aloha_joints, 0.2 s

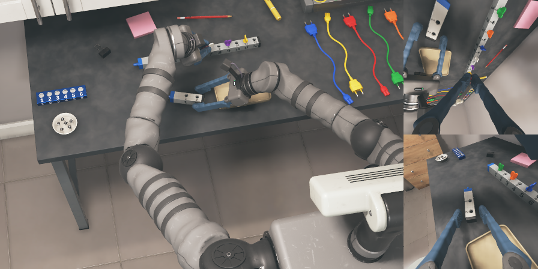R joints 54 -3 -60 36 -103 48 -74, 686 149 23, 26 74 -62, 94 -34 -1, 44. L joints 64 23 -57 58 -125 69 98, 770 121 153, 41 -46 -79, 91 17 37, 1. Camera -281 392 1720, 44 -12 -89, -22 -98 2
[1.119, 0.410, -1.003, 1.018, -2.179, 1.211, 1.716, 0.01, 0.939, -0.050, -1.040, 0.625, -1.792, 0.834, -1.295, 0.35]

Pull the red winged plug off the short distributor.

[1.118, 0.410, -1.003, 1.019, -2.179, 1.211, 1.716, 0.00, 0.940, -0.053, -1.039, 0.622, -1.791, 0.834, -1.297, 0.35]
